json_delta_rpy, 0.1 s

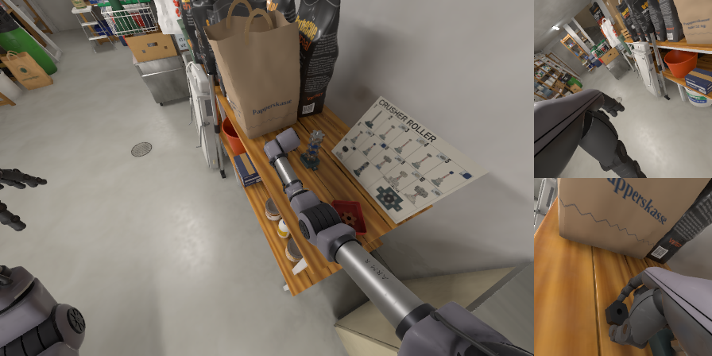R 734 -313 25, 0 0 -100, 83 -55 0, 25, tips 15 19 124, 23 74 126, 5 44 73, -11 40 66, -27 38 60. L 592 425 310, 0 0 -100, -100 0 0, 96, tips 15 12 123, 26 -105 124, 5 -106 125, -16 -106 122, -40 -102 103. Base. Camera 226 -25 682, 52 -20 -83, -36 -93 0

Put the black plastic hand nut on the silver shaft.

{"right": {"grip": 0.29}}
